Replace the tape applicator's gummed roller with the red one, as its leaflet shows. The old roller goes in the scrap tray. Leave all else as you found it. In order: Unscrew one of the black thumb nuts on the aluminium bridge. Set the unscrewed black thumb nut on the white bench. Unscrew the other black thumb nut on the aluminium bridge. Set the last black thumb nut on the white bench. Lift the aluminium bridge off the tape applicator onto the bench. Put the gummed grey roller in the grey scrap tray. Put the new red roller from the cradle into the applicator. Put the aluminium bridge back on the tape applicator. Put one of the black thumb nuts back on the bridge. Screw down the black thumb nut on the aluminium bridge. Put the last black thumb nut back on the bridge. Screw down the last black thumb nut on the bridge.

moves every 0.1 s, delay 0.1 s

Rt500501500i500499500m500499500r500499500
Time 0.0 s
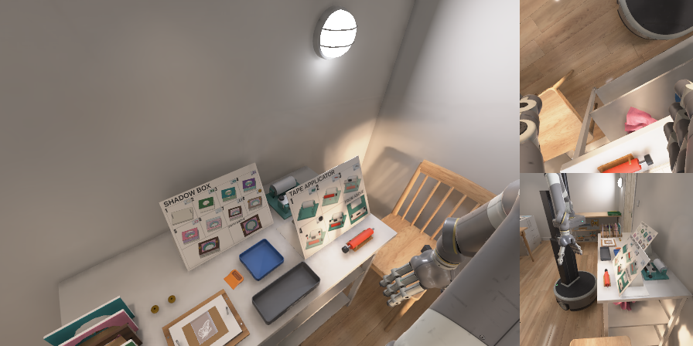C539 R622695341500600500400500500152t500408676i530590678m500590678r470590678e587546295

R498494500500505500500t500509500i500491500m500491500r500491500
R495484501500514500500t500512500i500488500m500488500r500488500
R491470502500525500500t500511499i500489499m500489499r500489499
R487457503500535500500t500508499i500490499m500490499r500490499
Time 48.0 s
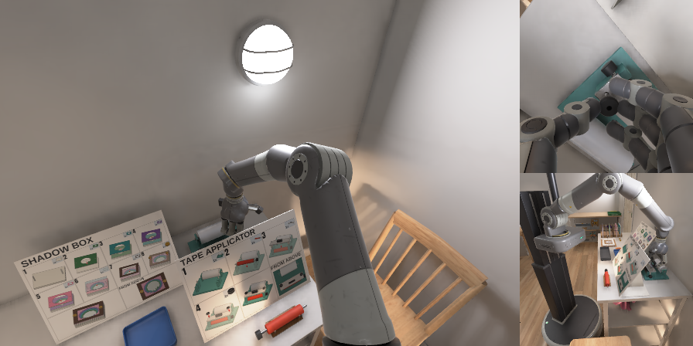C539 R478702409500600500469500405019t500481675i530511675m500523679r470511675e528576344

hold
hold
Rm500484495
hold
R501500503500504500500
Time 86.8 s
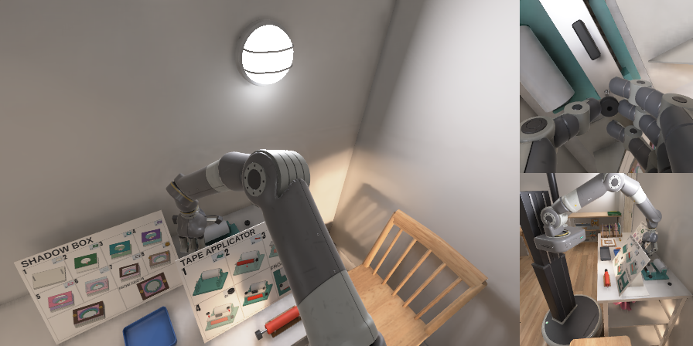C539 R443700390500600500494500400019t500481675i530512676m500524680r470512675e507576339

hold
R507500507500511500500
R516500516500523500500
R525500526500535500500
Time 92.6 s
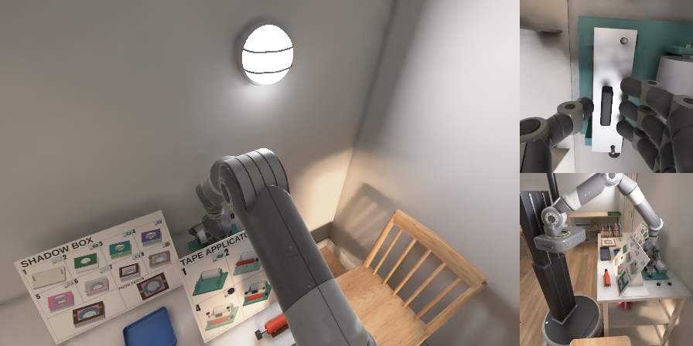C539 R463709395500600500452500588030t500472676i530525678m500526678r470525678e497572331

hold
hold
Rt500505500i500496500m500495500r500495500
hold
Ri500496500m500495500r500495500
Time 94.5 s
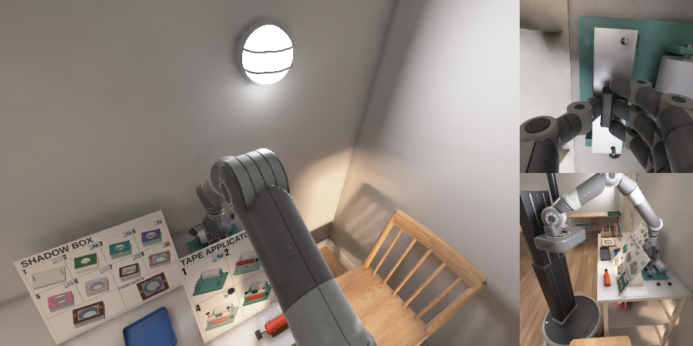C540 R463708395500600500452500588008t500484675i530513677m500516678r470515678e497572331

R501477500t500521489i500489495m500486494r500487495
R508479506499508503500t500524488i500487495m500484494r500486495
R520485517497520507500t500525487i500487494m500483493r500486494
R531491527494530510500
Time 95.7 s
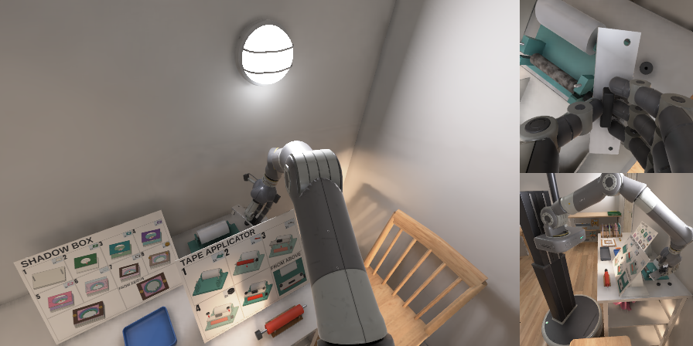C539 R495698423461591488556534575008t500485675i530512677m500516678r470513677e527584348

R519526516483527507500
R512524510486521505500
R507519506490514503500t500524488i500489496
R504513503494508502500
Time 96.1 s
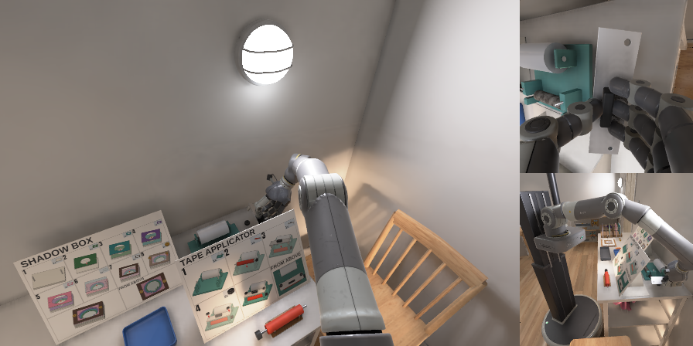C540 R504709431445582484576557531008t500485675i530511677m500516678r470513677e537609355

R502508502497505501500
R501503501499503501500
hold
hold
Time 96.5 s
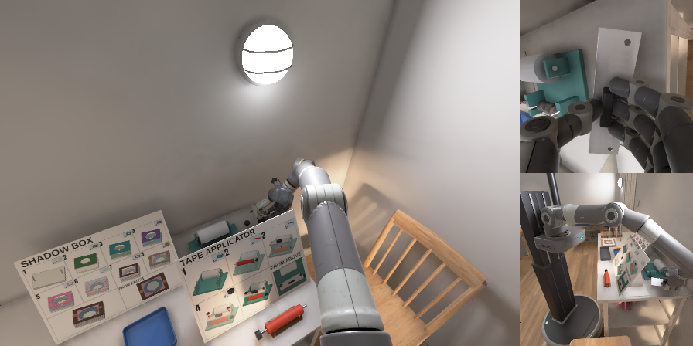C539 R505713432442580484577560523008t500485675i530511677m500516678r470513677e539613355

hold
R500508500502498498500
R499516501504496497500
R499518501503497498500
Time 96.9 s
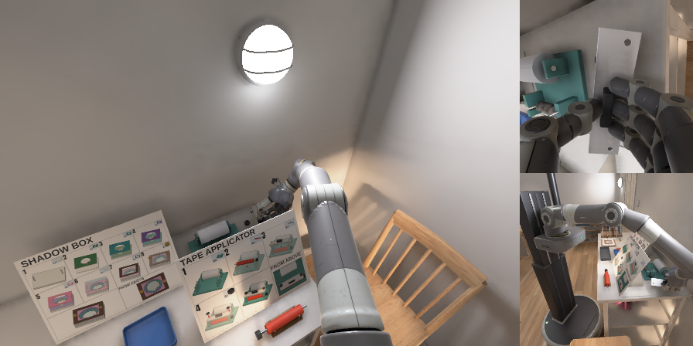C539 R505714432443581484577559525008t500485675i530511677m500516678r470513677e538613355

R500515500
R501511499501500500500
R501506500
hold
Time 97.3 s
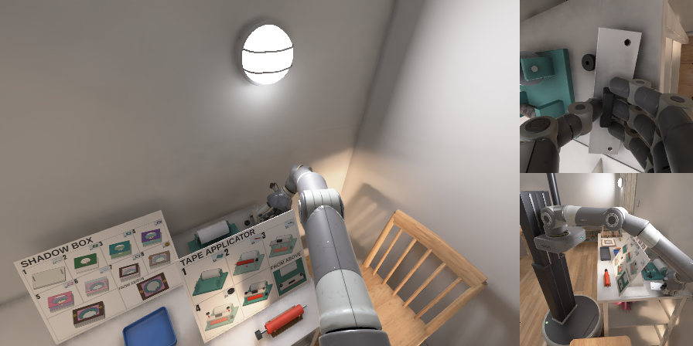C540 R504721432445582485577557529008t500485675i530511677m500516678r470513677e537617356

hold
Rt500519492i500492497m500486495r500490496
Rt500506498i500497499m500495499r500496499
R501499500t500499500i500501500m500501500r500501500
R502498501t500498500i500502500m500502500r500502500
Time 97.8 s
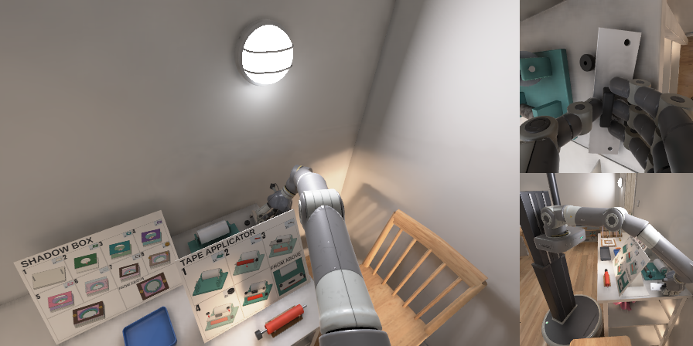C539 R505721432445582485577557529009t500484675i530512677m500516678r470514678e538618356

R506491502t500497500i500503500m500503500r500503500
R510481502501498499500t500496500i500504500m500504500r500504500
R507467499505492498500t500487500i500515500m500512499r500513500
R499458495511484497500t500486500i500516500m500513499r500515500
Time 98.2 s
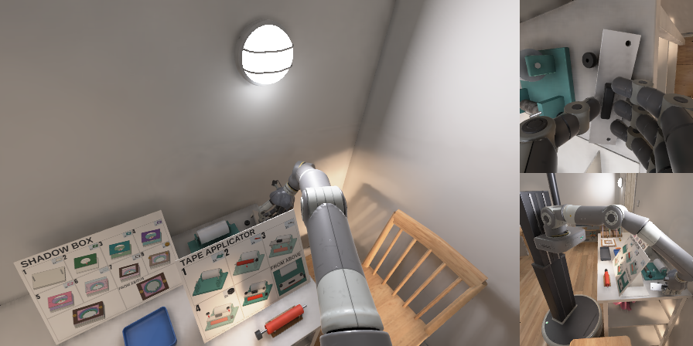C540 R508716433447583485577555532017t500480675i530516677m500520679r470518678e538615355

R484461485516475495500r500512500
R472470475519469493500i500507500m500505500
R462482467520465491500t500497500
R458493461518463490500e462453475
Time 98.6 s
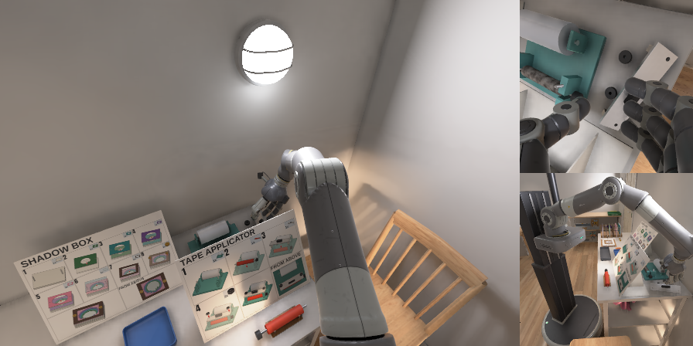C539 R498700423462592490555531577041t500467675i530531678m500532678r470531678e529583347

R455499459516462490500
R454500460514461490500
R455499461512462489500
R457499462510463489500
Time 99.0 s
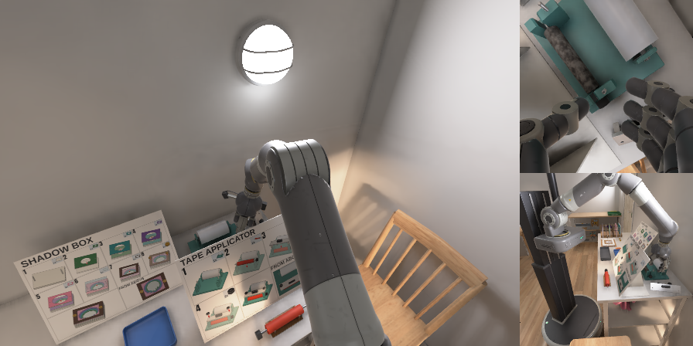C539 R478700406481598495504506600041t500467675i530531678m500532678r470531678e512569336

R463504467507467489500
R472510475505472490500
R482514484503478493500
R490514491502485495500
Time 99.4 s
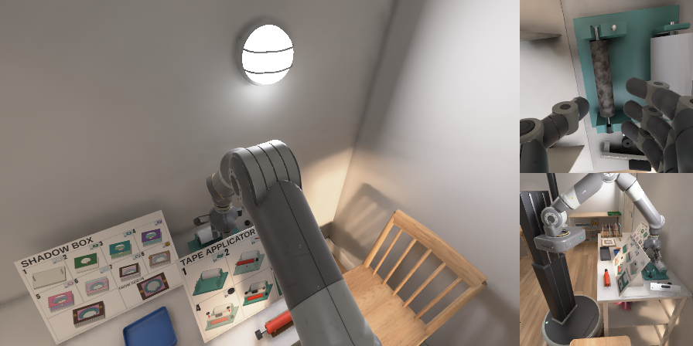C539 R466703395495600499464500593041t500467675i530531678m500532678r470531678e501567330

R496511496501491497500
R498507498500495499500
R499504499
hold
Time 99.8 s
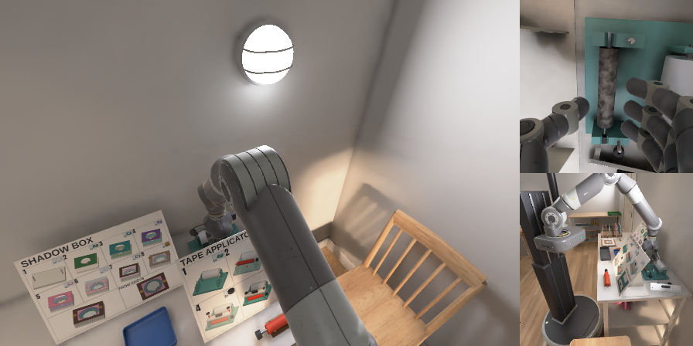C539 R464708393499600499452500588041t500467675i530531678m500532678r470531678e497570330

hold
R500507501501500499500
R501515501
R501520500
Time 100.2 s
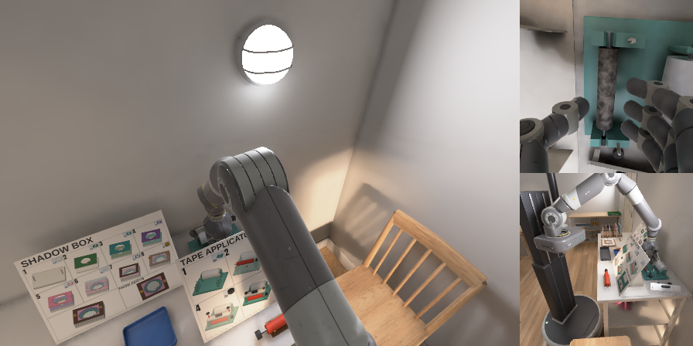C539 R464710394500600500452500588041t500467675i530531678m500532678r470531678e496571331

R501520500
R500518500
R500515499
R500509500
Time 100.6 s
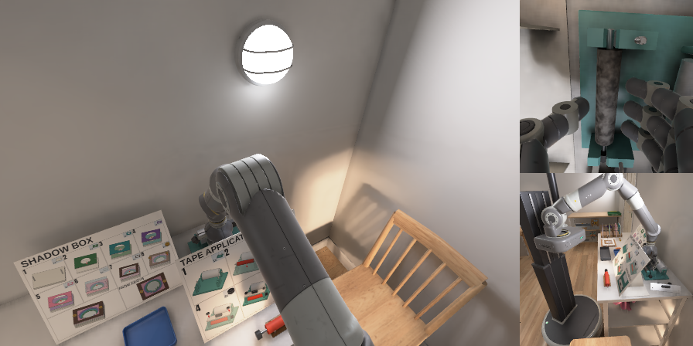C539 R464718394500600500452500588041t500467675i530531678m500532678r470531678e495577333

R500505500
R500502500
hold
hold
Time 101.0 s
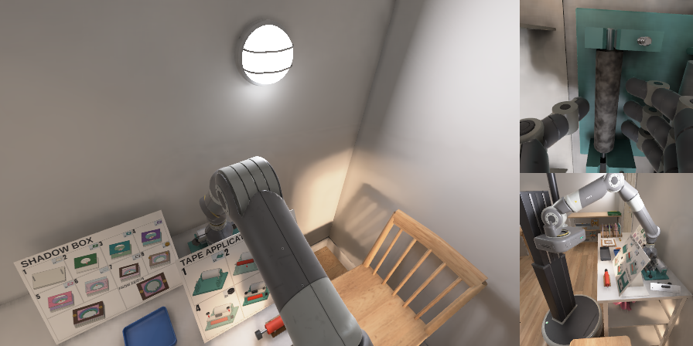C539 R464721393500600500452500588041t500467675i530531678m500532678r470531678e494578334

Rt500503500i500497500m500496500r500496500
Rt500511500i500489500m500488500r500489500
Rr500489500
Rt500511500i500489500m500488500r500488500
Rt500500499i500501500m500500499r500501500
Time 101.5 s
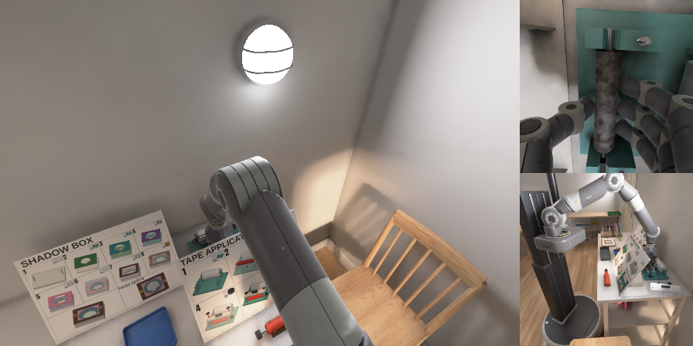C539 R464720394500600500452500588025t500475676i530523678m500523678r470523678e494578334

Rt500505498i500499499m500498499r500499499
Rt500512495i500496498m500495497r500496497
Rt500515494i500493497m500492497r500492497
R501498500
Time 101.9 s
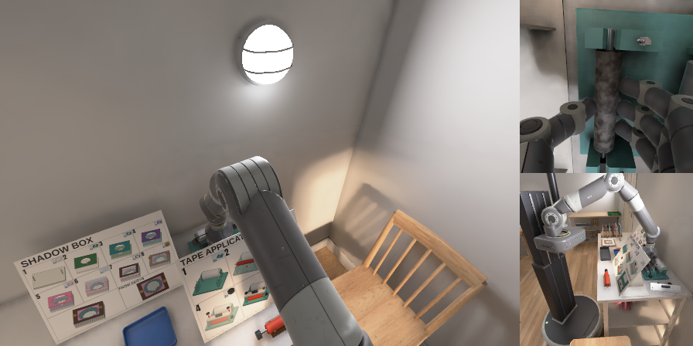C539 R464721393500600500452500588022t500477675i530523677m500523678r470522678e494578334

R500491500t500514495i500491497m500490497r500491497
R500482500
R500477500
R500474500i500492498
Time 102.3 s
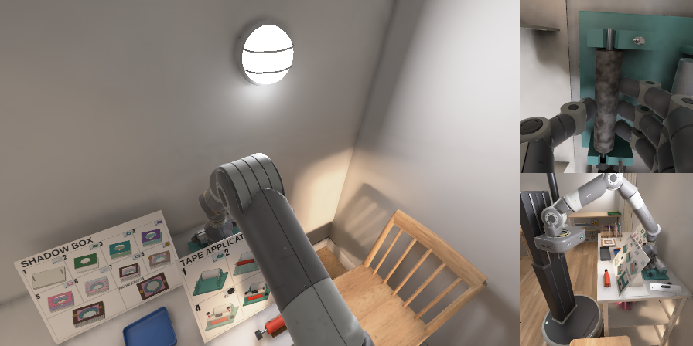C539 R464716393500600500452500588022t500477675i530522677m500522678r470522677e495576333

R500467500
R501458501
R501449502
R501443503
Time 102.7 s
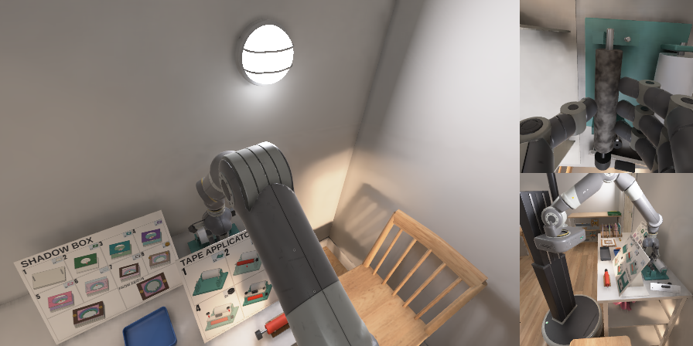C539 R464699394500600501452499588022t500477675i530522677m500522678r470522677e498567328

R501441503
R501440502
R500440498
R497442493
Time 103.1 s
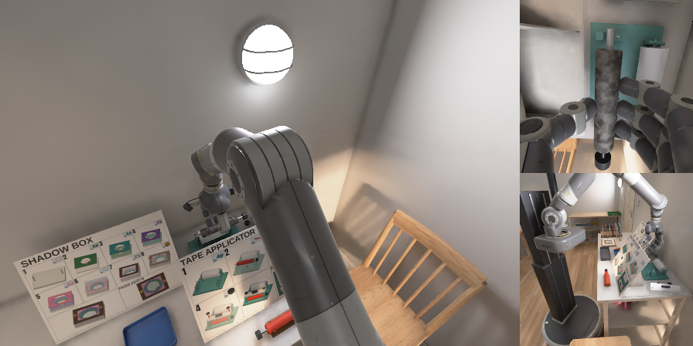C540 R464670394500600501452499588022t500477675i530522677m500522678r470522677e504552317

R493447481
R489455468
R486468455
R483481447
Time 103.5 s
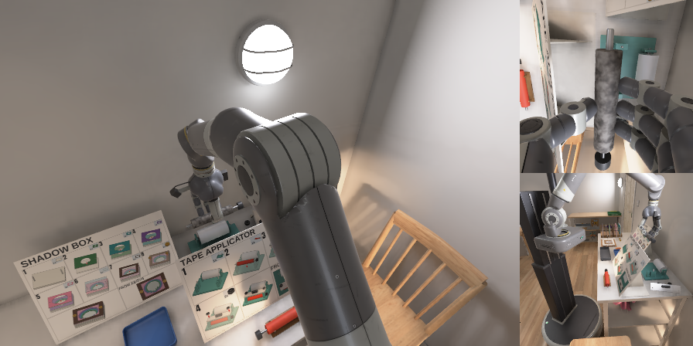C539 R460651381500600501452499588022t500477675i530522677m500522678r470522677e507541304

R482491444
R482497444
R482499443
R482499443499499500500
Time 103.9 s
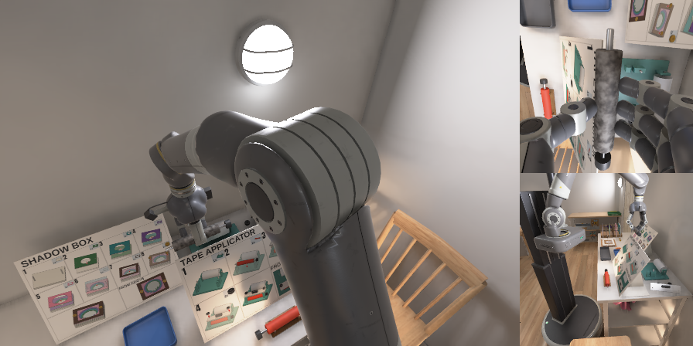C539 R453649360500600501453499588022t500477675i530522677m500522678r470522677e509535293

R483500444
R483500444
R482501443
R482503444
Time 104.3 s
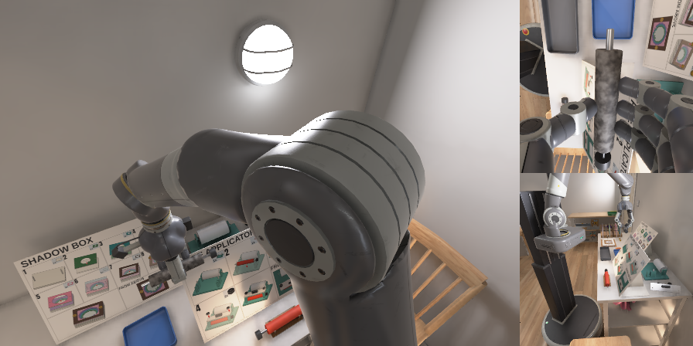C539 R445649335500600501452499588022t500477675i530522677m500522678r470522677e512531282

R483510446
R484518448
R485528453
R487537458e479506497
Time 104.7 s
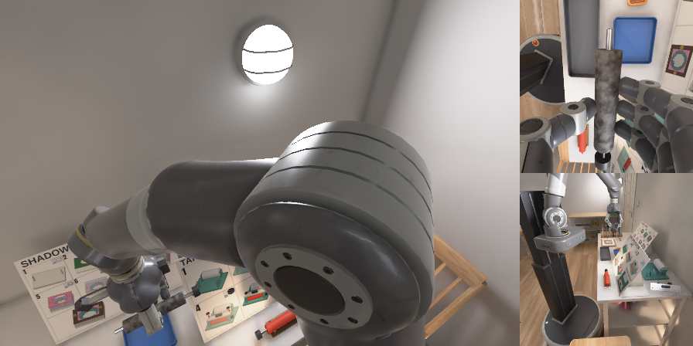C539 R437655311500600500452500588022t500477675i530522677m500522678r470522677e511530276

R490545466
R492550473
R494554479
R495555483
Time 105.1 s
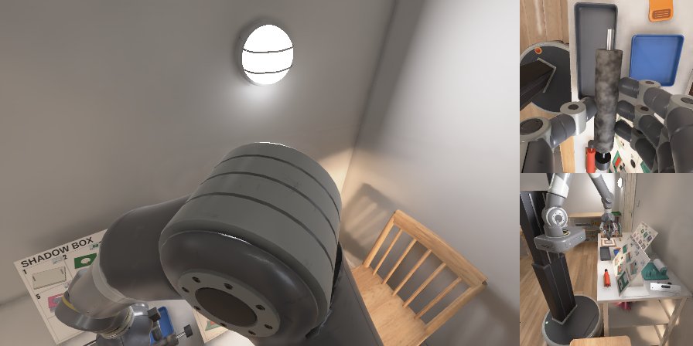C539 R432676296501600500452500588022t500477675i530522677m500522678r470522677e499534276

R496555485500499501500
R496552486
R496545488
R497536491
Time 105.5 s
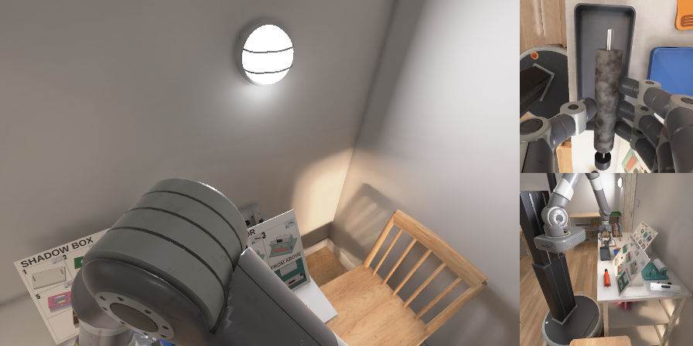C539 R430700289501600500451500587022t500477675i530522677m500522678r470522677e482545279

R498526494
R499518495
R499511497
R500506498
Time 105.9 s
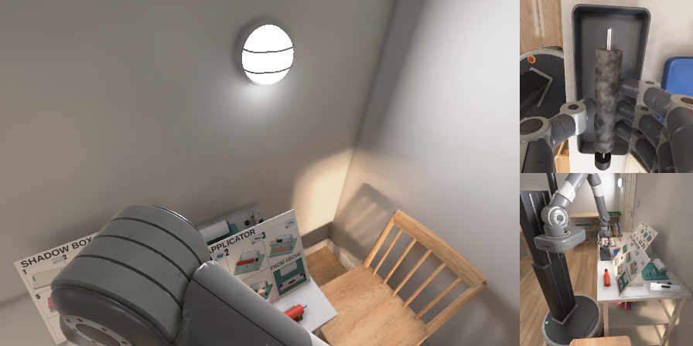C539 R429711287500600500451500587022t500477675i530522677m500522678r470522677e472553279

hold
hold
hold
R499506500
R499513499
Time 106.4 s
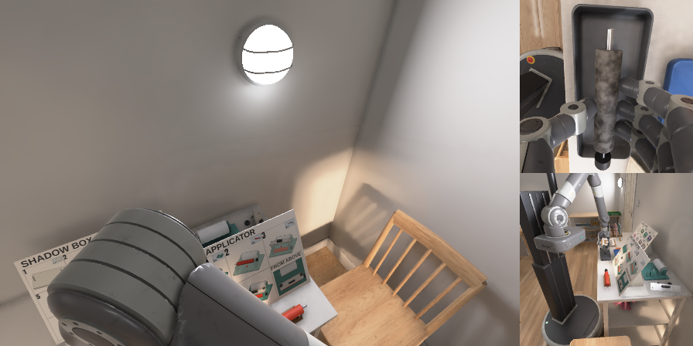C539 R429712286500600500451500587022t500477675i530522677m500522678r470522677e471554279

R499516499
R500516500
R501514500
R501510500
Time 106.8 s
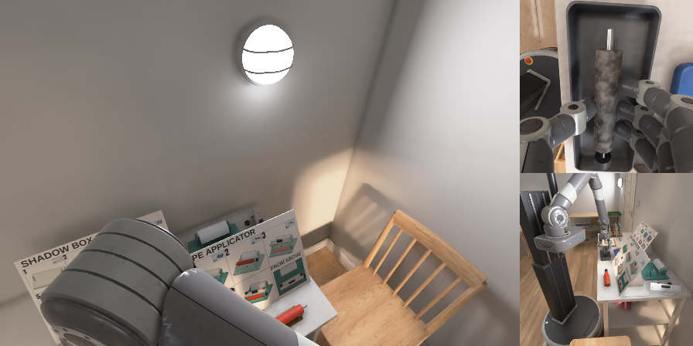C539 R428720286500600500451500587022t500477675i530522677m500522678r470522677e466560280

R500506500
R500503500
hold
hold
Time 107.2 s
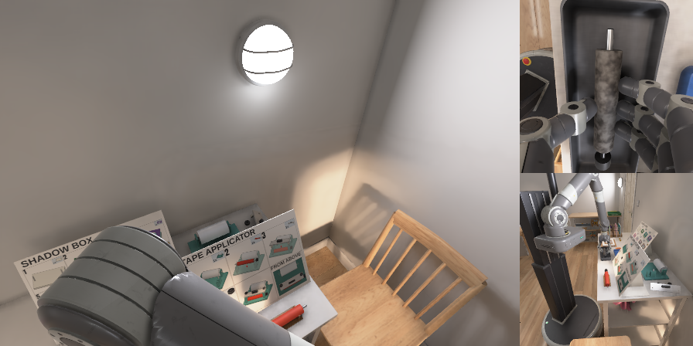C539 R428723286500600500451500587022t500477675i530522677m500522678r470522677e464561280

hold
Rt500507498i500496499m500496499r500496499
Rt500501500i500499500m500499500r500499500
Rt500499500i500502500m500502500r500502500
R500497500t500497500i500503500m500503500r500503500
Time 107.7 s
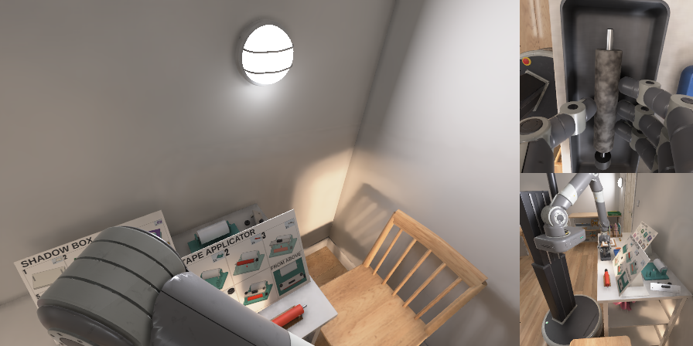C539 R428723286500600500451500587024t500475675i530523678m500523678r470523678e464561280

R500488500t500496500i500504500m500504500r500504500
R503480502t500496500i500504500m500504500r500504500
R517480509t500497500i500503500m500503500r500503500
R533485517t500497500i500502500m500502500r500502500
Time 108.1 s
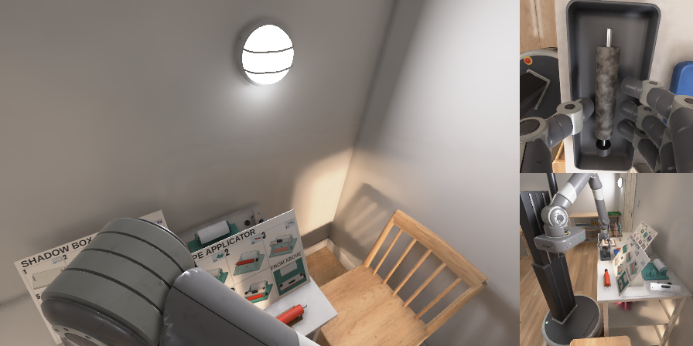C539 R430717287499600500451500587031t500472675i530526678m500526678r470526678e468558280

R545492524m500502500r500502500
R551497528i500501500
R553499529
R553499528
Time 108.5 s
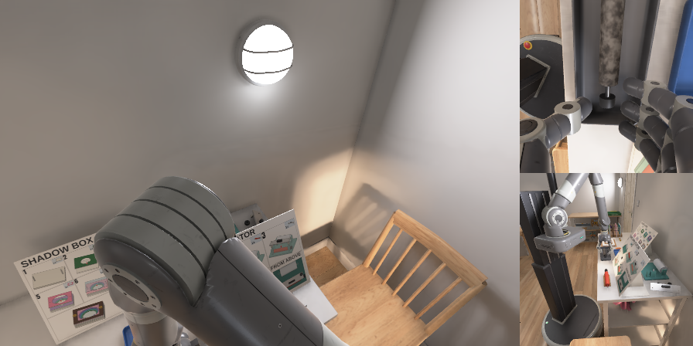C539 R450714297499600500451500587035t500470675i530528678m500528678r470528678e478551287

R553500528500501499500
R553500529
R553500528
R553499528
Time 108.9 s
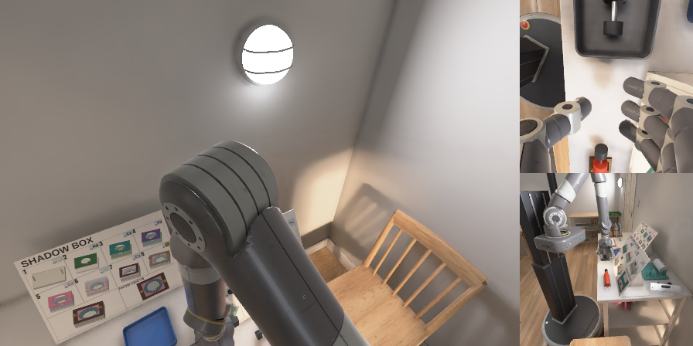C539 R477713311500600500452500588036t500470675i530528678m500529678r470529678e492547301

R553499528
R553500528500501500500
R553500528
R551500527
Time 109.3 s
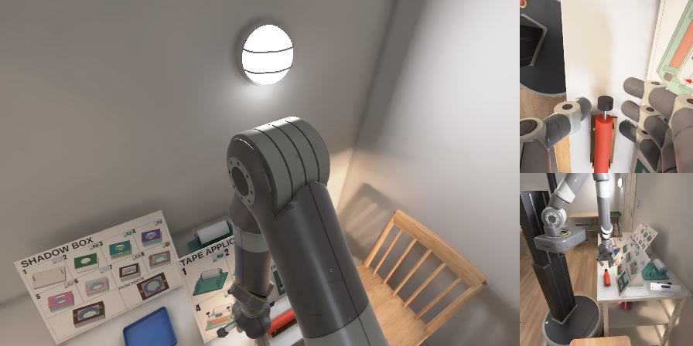C539 R498713322499600500452500588036t500470675i530528678m500529678r470529678e505546310

R543499523
R535499519
R526500514
R519500510
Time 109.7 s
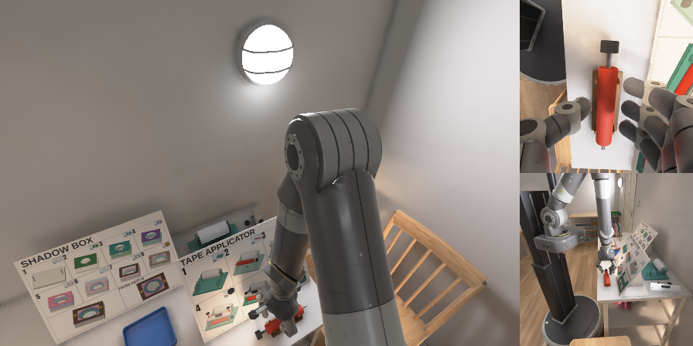C539 R516713332499600500452500588036t500470675i530528678m500529678r470529678e522546318

R511500507
R506499504
hold
hold
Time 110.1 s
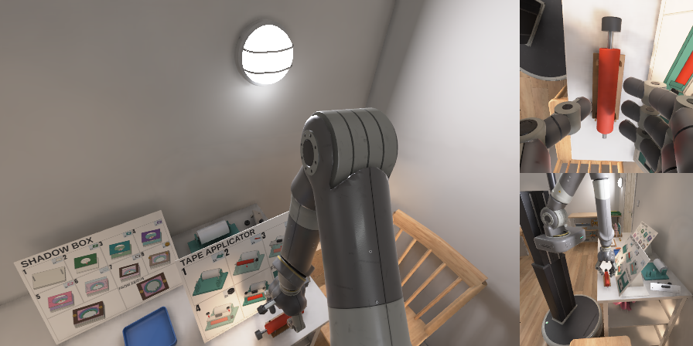C539 R520713334499600500452500588036t500470675i530528678m500529678r470529678e528546319

R500500500
hold
R500501500t500497500i500503500m500503500r500503500
R500507500
R500514501
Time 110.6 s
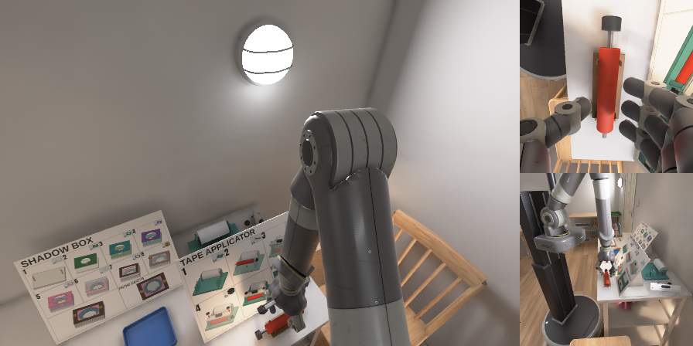C539 R520714334500600500452500588038t500469675i530529678m500530678r470530678e526548321

R500518501
R500518500i500501500
R500515500
R500512500
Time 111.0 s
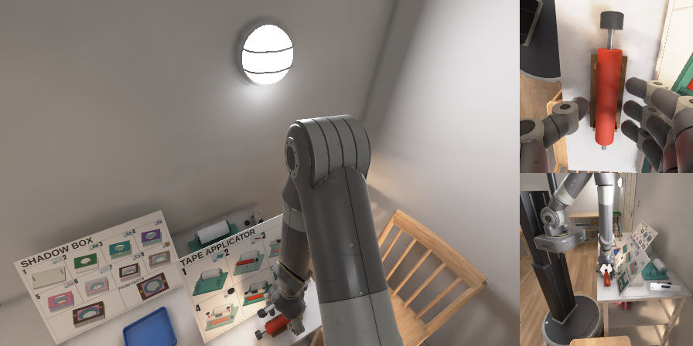C539 R520720334500600500452500588041t500467675i530531678m500531678r470531678e522553325

R501508500
R500505499
hold
hold
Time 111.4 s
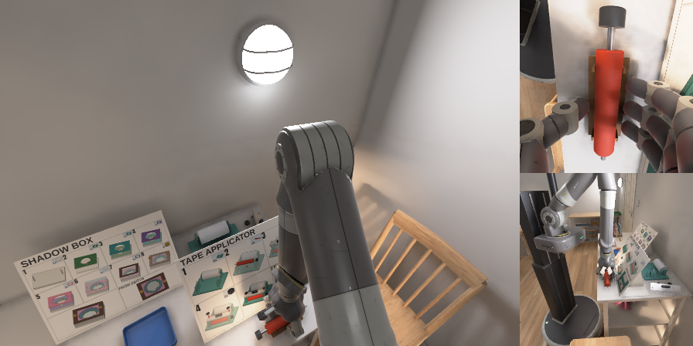C539 R520725334500600500452500588041t500467675i530532678m500531678r470531678e519557329

R501500500
hold
hold
hold
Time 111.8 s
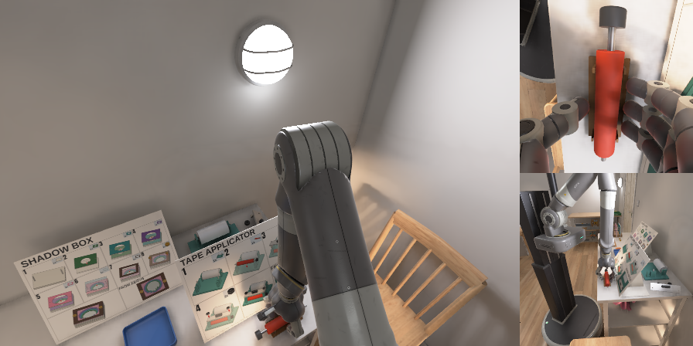C539 R520725334500600500452500588041t500467675i530532678m500531678r470531678e519557329

Rt500508500i500492500m500492500r500492500
Rt500511500i500488500m500488500r500489500
Rt500511500i500488500m500488500r500489500
Rt500511500i500489500m500490500r500489500
Rt500505498i500499499m500498499r500499499
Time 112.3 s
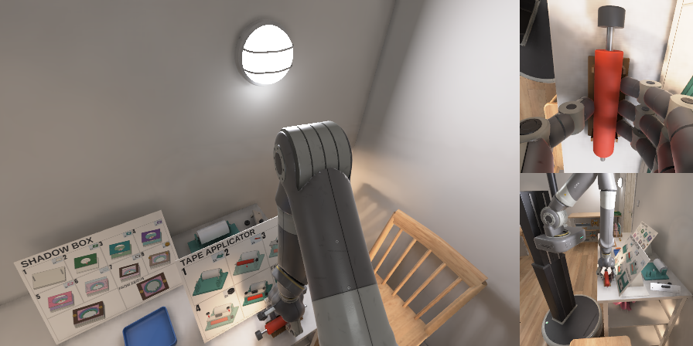C539 R520725334500600500452500588026t500474676i530523679m500523679r470523679e519557329

Rt500515494i500494497m500494497r500495497
Rt500524488i500489494m500489494r500490495
Rt500524489m500487495r500488496
R500495500t500525489i500484495m500484495r500485495
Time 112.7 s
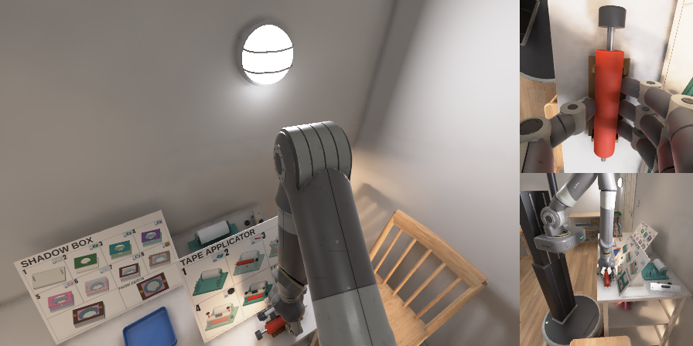C539 R520725334500600500452500588024t500476675i530523678m500523678r470523678e519557329

R500486500t500524490
R498474502
R495461505
R492452509
